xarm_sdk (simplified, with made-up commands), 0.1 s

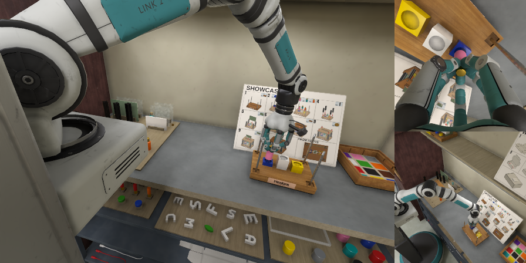R 537 -437 113, -2 2 -100, 33 94 2, 12, tips 0 -12 147, 13 -4 146, 9 13 147, -9 13 147, -13 -4 147. Base. Camera -138 -282 486, 87 20 -46, 25 -97 6
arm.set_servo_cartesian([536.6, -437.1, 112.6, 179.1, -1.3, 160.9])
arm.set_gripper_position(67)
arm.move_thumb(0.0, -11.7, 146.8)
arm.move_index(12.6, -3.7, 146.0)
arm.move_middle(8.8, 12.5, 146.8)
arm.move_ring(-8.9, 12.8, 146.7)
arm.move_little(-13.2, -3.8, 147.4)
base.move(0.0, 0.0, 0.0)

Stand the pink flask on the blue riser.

arm.set_servo_cartesian([536.9, -437.5, 105.7, 179.3, -0.9, 160.9])
arm.set_gripper_position(0)
arm.move_thumb(0.0, 1.8, 139.0)
arm.move_index(-3.4, 2.0, 135.2)
arm.move_middle(-4.1, -2.7, 134.7)
arm.move_ring(3.9, -2.5, 134.7)
arm.move_little(6.9, 4.8, 133.4)
